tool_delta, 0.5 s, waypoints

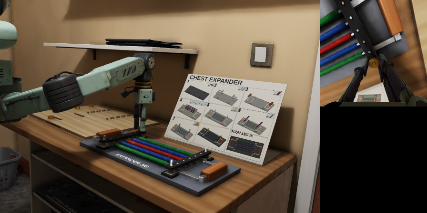R -59 287 1098, 0 100 -1, -37 1 93, 26. Base. Camera 354, 1 19 98, 100 -5 0

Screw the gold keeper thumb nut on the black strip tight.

R501501500499501629490 B500500500
